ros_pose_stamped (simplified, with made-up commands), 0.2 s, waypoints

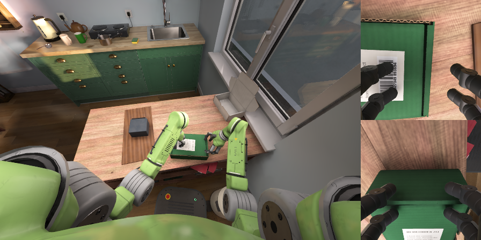R 418 -141 865, 1 35 -94, -100 -3 -3, 60, tips 19 -38 146, 18 38 147, -18 38 147, -18 -39 147. L 412 79 876, 0 13 -99, -4 99 13, 70, tips 18 44 146, 18 -42 146, -18 -39 146, -18 44 146. Base. Camera 100 8 1577, 57 5 -82, 9 -100 0
right_pose: {position: {x: 0.4178, y: -0.1406, z: 0.8648}, orientation: {x: -0.710, y: 0.682, z: 0.119, w: 0.132}}
right_gripper: {position: 0.0596}
right_thumb: {thumb_x: 0.0186, thumb_y: -0.0378, thumb_z: 0.1464}
right_index: {index_x: 0.0184, index_y: 0.0378, index_z: 0.1465}
right_middle: {middle_x: -0.0184, middle_y: 0.0380, middle_z: 0.1465}
right_ring: {ring_x: -0.0184, ring_y: -0.0385, ring_z: 0.1467}
left_pose: {position: {x: 0.4121, y: 0.0786, z: 0.8759}, orientation: {x: -0.022, y: 0.998, z: 0.067, w: 0.002}}
left_gripper: {position: 0.0703}
left_thumb: {thumb_x: 0.0184, thumb_y: 0.0440, thumb_z: 0.1465}
left_index: {index_x: 0.0184, index_y: -0.0423, index_z: 0.1464}
left_middle: {middle_x: -0.0184, middle_y: -0.0388, middle_z: 0.1460}
left_ring: {ring_x: -0.0184, ring_y: 0.0440, ring_z: 0.1465}
base: {forward: 0.0000, left: 0.0000, turn_left: 0.000}

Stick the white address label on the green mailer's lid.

right_pose: {position: {x: 0.4168, y: -0.1408, z: 0.8587}, orientation: {x: -0.708, y: 0.685, z: 0.123, w: 0.121}}
right_gripper: {position: 0.0599}
right_thumb: {thumb_x: 0.0186, thumb_y: -0.0376, thumb_z: 0.1464}
right_index: {index_x: 0.0184, index_y: 0.0382, index_z: 0.1465}
right_middle: {middle_x: -0.0184, middle_y: 0.0376, middle_z: 0.1465}
right_ring: {ring_x: -0.0184, ring_y: -0.0444, ring_z: 0.1477}
left_pose: {position: {x: 0.4121, y: 0.0596, z: 0.8727}, orientation: {x: -0.021, y: 0.997, z: 0.070, w: -0.002}}
left_gripper: {position: 0.0719}
left_thumb: {thumb_x: 0.0184, thumb_y: 0.0446, thumb_z: 0.1464}
left_index: {index_x: 0.0184, index_y: -0.0442, index_z: 0.1466}
left_middle: {middle_x: -0.0184, middle_y: -0.0468, middle_z: 0.1470}
left_ring: {ring_x: -0.0184, ring_y: 0.0443, ring_z: 0.1468}
base: {forward: 0.0001, left: 0.0000, turn_left: 0.000}
